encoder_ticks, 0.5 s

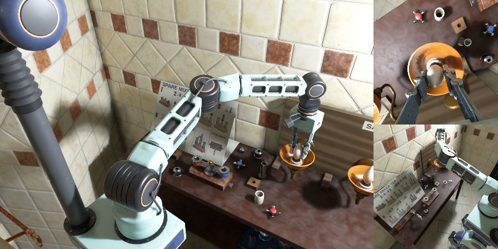R joints -11 76 -79 63 -108 -87 137, 630 -214 205, 0 -1 -100, 12 99 -1, 33. Torso joints 411. Camera -255 -458 991, 59 53 -61, 64 -77 -6
1918,2916,1147,2769,824,1064,3602,33,411

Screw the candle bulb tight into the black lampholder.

1917,2919,1143,2768,825,1058,3669,60,411
